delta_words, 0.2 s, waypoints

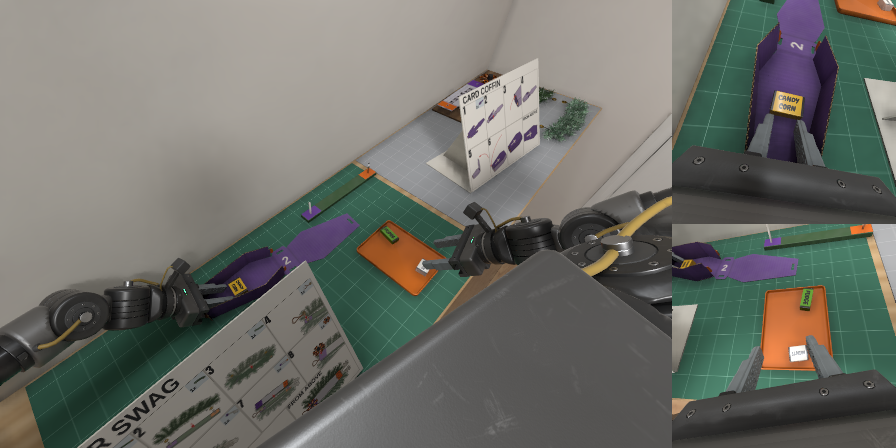R 230 582 382, -57 74 36, 54 0 84, 60. L -274 670 322, 57 69 45, 62 0 -79, 30. Base. Head -31 51. Camera 1549, 0 78 63, 100 0 0

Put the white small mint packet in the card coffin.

R right 23 down 12 away 2 tipnear 1 cw 4 L left 1 down 9 near 2 tipnear 1 tipleft 1 open 1 B500500500
